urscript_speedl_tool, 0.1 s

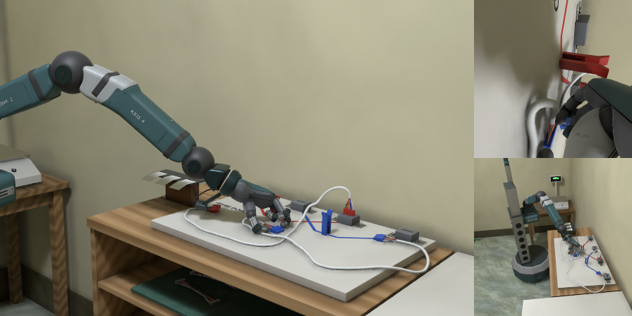R 100 480 1295, 45 63 -63, 82 -2 57, 21, tips 16 21 107, 17 72 108, 7 44 75. Base. Camera 505, 0 24 97, 100 -2 0

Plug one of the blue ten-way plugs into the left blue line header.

speedl(in_tool([0.000, 0.000, 0.000, 0.00, 0.00, 0.00]), a=5)
rq_move(201)
set_thumb([0.000, 0.000, 0.000])
set_index([0.000, 0.000, 0.000])
set_middle([0.000, 0.000, 0.000])
set_base([0.000, 0.000, 0.00])
